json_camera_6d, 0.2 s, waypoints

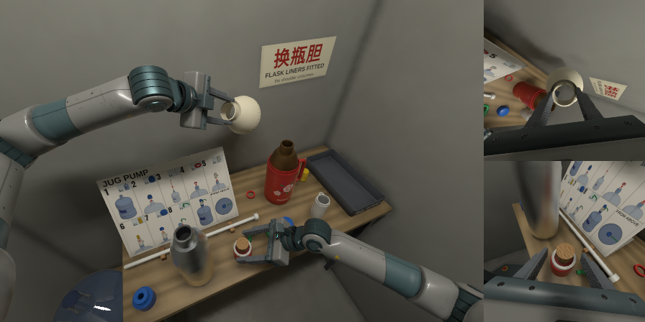R 6 289 693, -74 35 57, 21 -69 69, 84. L -41 -151 617, 52 -5 86, 11 -99 -12, 56. Base. Camera 765, 0 -70 -71
{"right": {"position": [0.006, 0.289, 0.693], "rotation": [-0.637, -0.631, -0.444, 0.206, -0.694, 0.690], "gripper": 0.084}, "left": {"position": [-0.041, -0.151, 0.617], "rotation": [-0.849, -0.161, 0.504, 0.114, -0.986, -0.122], "gripper": 0.056}, "base": [0.000, 0.000, 0.000]}

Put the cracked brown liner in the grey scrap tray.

{"right": {"position": [0.020, 0.275, 0.676], "rotation": [-0.637, -0.630, -0.444, 0.207, -0.695, 0.689], "gripper": 0.084}, "left": {"position": [-0.041, -0.151, 0.617], "rotation": [-0.849, -0.161, 0.504, 0.114, -0.986, -0.123], "gripper": 0.047}, "base": [0.000, 0.000, 0.000]}
